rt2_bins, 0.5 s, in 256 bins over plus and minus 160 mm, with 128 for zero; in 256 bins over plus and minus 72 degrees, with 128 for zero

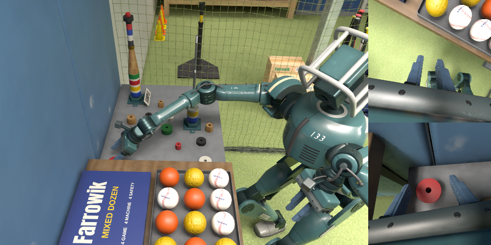R 747 -361 65, 69 -16 -71, -22 -97 0, 74. L 345 249 294, 42 -5 -91, -13 -99 0, 24. Base. Camera 819 564 1030, -29 -69 -66, -93 37 2

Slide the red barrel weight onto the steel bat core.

0 131 132 97 128 128 128 84 128 128 128 128 128 128 198 128 128 128
